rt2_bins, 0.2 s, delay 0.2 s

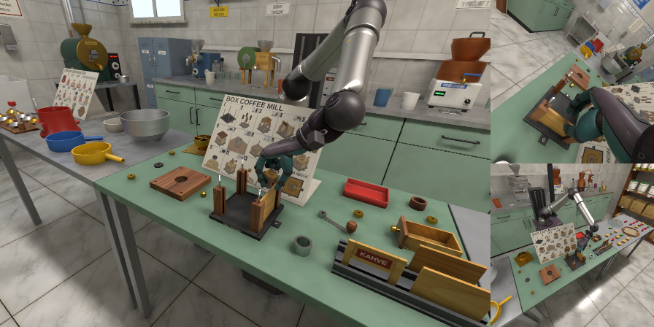R 552 126 123, 2 -7 -100, 7 -100 7, 20, tips 15 30 125, 23 64 125, 6 65 125, -10 40 66, -21 39 60. Base. Camera 1013 303 419, -78 -43 -45, -50 86 4

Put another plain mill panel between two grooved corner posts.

0 128 166 136 130 128 165 203 128 128 128 128 128 128 128 128 128 128 128 128 128 128 128 128 128 128
